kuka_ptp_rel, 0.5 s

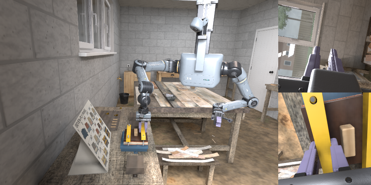R joints 93 35 -114 76 -69 7 -73, 566 -286 98, 0 0 -100, 41 -91 0, 26. L joints -29 35 -54 127 61 8 -86, 326 172 139, 100 0 -1, -1 -1 -100, 20. Torso joints 441. Base. Camera 1501 65 597, -90 -37 -24, -39 92 3

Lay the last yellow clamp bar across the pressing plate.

R: PTP_REL {A1 -1.28, A2 -0.41, A3 -0.25, A4 -0.88, A5 1.12, A6 -0.45, A7 -0.26}
R: GRIP(0.5)
